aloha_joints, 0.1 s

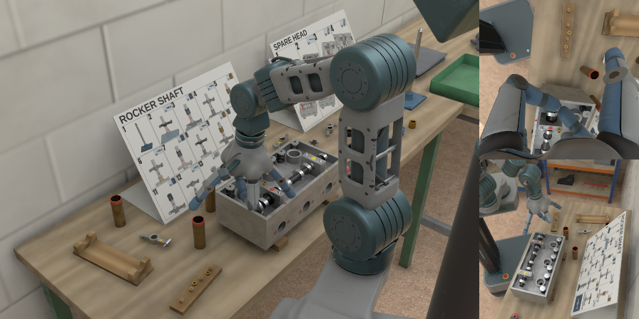R joints 105 -68 -1 127 -5 50 29, 272 -326 169, 10 0 -100, 47 -88 4, 3, tips 0 -11 127, 109 0 150, 0 10 126, -112 0 148. Torso joints 594. Base. Camera 72 556 908, 19 -80 -57, -98 -22 -1
[1.831, -1.181, -0.019, 2.218, -0.094, 0.864, 0.506, 0.02, 0.000, -0.011, 0.127, 0.109, 0.000, 0.150, 0.000, 0.010, 0.126, -0.112, 0.000, 0.148, 0.594, 0.000, 0.000, 0.000]

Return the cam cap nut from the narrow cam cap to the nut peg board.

[1.843, -1.095, 0.001, 2.193, -0.102, 0.843, 0.677, 0.09, 0.000, -0.017, 0.128, 0.122, 0.000, 0.140, 0.000, 0.017, 0.128, -0.122, 0.000, 0.139, 0.594, 0.000, 0.000, 0.000]
